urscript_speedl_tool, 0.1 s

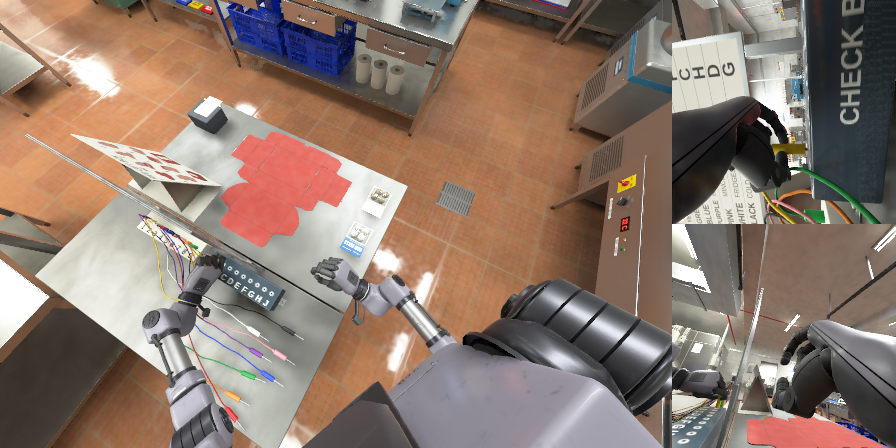R -70 686 107, -93 28 24, -16 -89 42, 8, tips 15 30 108, 22 63 109, 5 43 74, -11 40 66, -27 38 60. L -434 773 179, -31 41 86, -81 36 -47, 0, tips 12 -35 108, 22 -55 109, 5 -45 63, -12 -43 55, -28 -40 51. Base. Head -34 69. Camera 861, 0 93 36, 100 0 0

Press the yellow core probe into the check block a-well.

speedl(in_tool([0.000, 0.000, 0.000, 0.00, 0.00, 0.00]), a=5) # right
rq_move(233) # right
set_thumb([0.000, 0.000, 0.000]) # right
set_index([0.000, 0.000, 0.000]) # right
set_middle([0.000, 0.000, 0.000]) # right
set_ring([0.000, 0.000, 0.000]) # right
set_little([0.000, 0.000, 0.000]) # right
speedl(in_tool([0.015, 0.010, 0.009, 0.00, 0.00, 0.00]), a=5) # left
rq_move(255) # left
set_thumb([0.000, 0.000, 0.000]) # left
set_index([0.000, 0.000, 0.000]) # left
set_middle([0.000, 0.000, 0.000]) # left
set_ring([0.000, 0.000, 0.000]) # left
set_little([0.000, 0.000, 0.000]) # left
set_base([0.000, 0.000, 0.00])
set_head([0.00, 0.00])
